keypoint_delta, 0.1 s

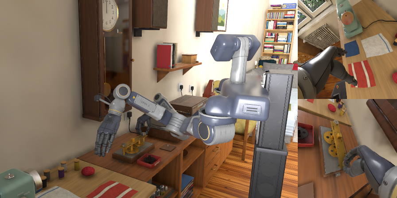R -20 611 1596, 0 100 0, -94 0 -34, 18, tips 12 30 124, 23 62 125, 6 64 125, -10 40 62, -21 40 56. L -179 460 1046, -7 99 14, 32 -11 94, 96, tips 15 12 123, 21 -106 124, 4 -106 125, -13 -107 122, -28 -104 102. Base. Camera 709, 0 24 97, 100 -2 0

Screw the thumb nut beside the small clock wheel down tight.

R498500500488500485515500516t507522493i498491497m500491496r500500498l500501498 L499500500501501500501501500t500500500 B500500500
